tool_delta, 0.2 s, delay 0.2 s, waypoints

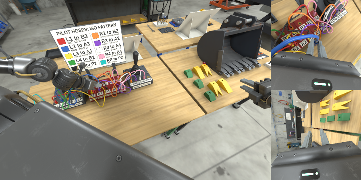R 521 388 327, 4 44 90, 42 81 -41, 27. L -229 502 419, 37 78 51, 87 -9 -49, 13. Base. Head 25 53. Camera 693, 0 80 60, 100 0 0

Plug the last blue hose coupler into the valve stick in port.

R500500500 L515501586514519501487 B500500500 E500500
